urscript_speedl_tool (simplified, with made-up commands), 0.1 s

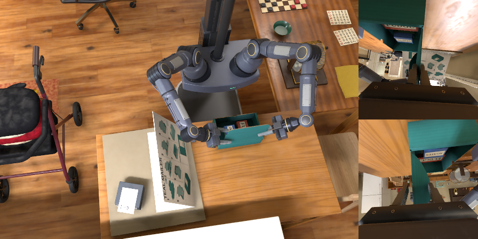R 267 1567 591, 86 50 13, -15 -1 99, 50. L 430 1566 610, -88 46 -12, 14 1 -99, 7. Base. Camera 2575, 2 92 40, 100 -2 0

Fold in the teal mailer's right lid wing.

right: speedl(in_tool([-0.002, -0.010, 0.026, -0.04, 0.00, 0.05]), a=5)
right: rq_move(232)
left: speedl(in_tool([0.000, 0.000, 0.000, 0.00, 0.00, 0.00]), a=5)
left: rq_move(255)
set_base([0.000, 0.000, 0.00])
